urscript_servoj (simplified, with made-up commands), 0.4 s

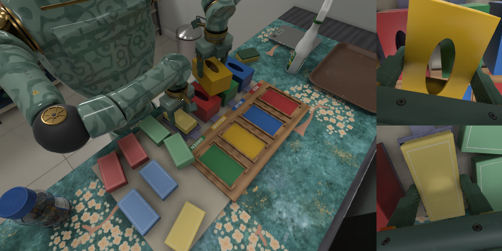R joints 93 6 -97 103 -131 101 65, 389 39 75, 0 -1 -100, 1 -100 1, 56. L joints 99 58 -87 134 128 -112 96, 374 219 164, -1 0 -100, 28 96 0, 82. Torso joints 266. Base. Camera 701 -209 609, -41 38 -83, 71 71 -2
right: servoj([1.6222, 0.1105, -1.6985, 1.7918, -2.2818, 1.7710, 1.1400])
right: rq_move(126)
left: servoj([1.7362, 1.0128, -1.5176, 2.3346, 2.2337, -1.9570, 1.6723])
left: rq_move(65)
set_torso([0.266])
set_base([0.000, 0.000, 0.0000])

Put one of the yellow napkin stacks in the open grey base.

right: servoj([1.5856, 0.0891, -1.7200, 1.7709, -2.3097, 1.7430, 1.1604])
right: rq_move(139)
left: rq_move(88)
set_base([0.000, 0.000, 0.0002])
